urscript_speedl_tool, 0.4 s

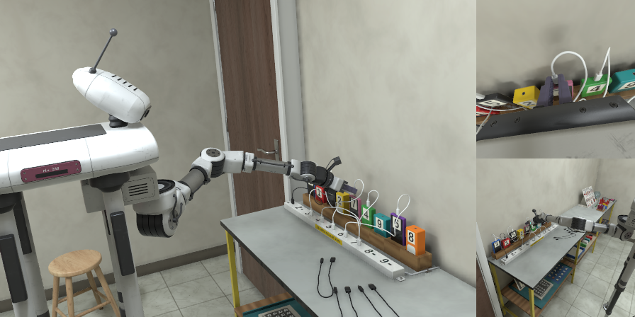R 389 649 1809, 80 51 30, 35 0 -94, 11. Base. Camera 822, -2 26 97, 100 10 0

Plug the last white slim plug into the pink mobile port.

speedl(in_tool([-0.027, -0.001, 0.018, 0.02, 0.00, -0.01]), a=5)
rq_move(255)
set_base([0.000, 0.000, 0.000])
